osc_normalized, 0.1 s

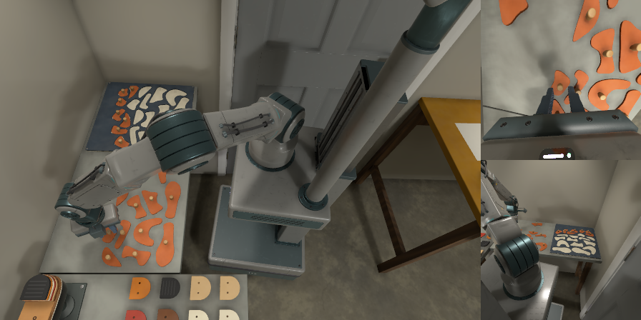R 520 304 838, 0 0 -100, -87 -48 0, 28. Base. Camera 159 539 1687, -1 -55 -84, -99 -11 8

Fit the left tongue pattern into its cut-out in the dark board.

[0.002, 0.001, -0.013, 0.000, 0.000, 0.000, 0.49, 0.000, 0.000, 0.000]
